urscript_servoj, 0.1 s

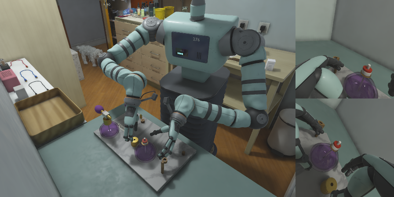R joints 70 35 -62 100 64 -88 85, 536 -14 77, 0 0 -100, 95 32 0, 44, tips 12 11 105, 18 67 105, 4 68 105. L joints 31 29 -46 117 6 -90 161, 525 85 69, 65 -54 -53, -64 -77 0, 81, tips 13 15 101, 18 -92 102, 4 -94 103. Torso joints 226. Base. Camera 897 349 591, -65 -51 -57, -59 81 -4
servoj([1.2168, 0.6039, -1.0901, 1.7413, 1.1156, -1.5350, 1.4799]) # right
rq_move(116) # right
set_thumb([0.012, 0.011, 0.105]) # right
set_index([0.018, 0.067, 0.105]) # right
set_middle([0.004, 0.068, 0.105]) # right
servoj([0.5346, 0.5118, -0.7994, 2.0339, 0.1047, -1.5789, 2.8014]) # left
rq_move(0) # left
set_thumb([0.013, 0.015, 0.101]) # left
set_index([0.018, -0.092, 0.102]) # left
set_middle([0.004, -0.094, 0.103]) # left
set_torso([0.226])
set_base([0.000, 0.000, 0.0000])

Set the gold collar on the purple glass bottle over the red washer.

servoj([1.1985, 0.5995, -1.0962, 1.7330, 1.0912, -1.4958, 1.4450]) # right
rq_move(115) # right
set_index([0.018, 0.068, 0.105]) # right
set_middle([0.003, 0.068, 0.105]) # right
set_index([0.018, -0.093, 0.102]) # left
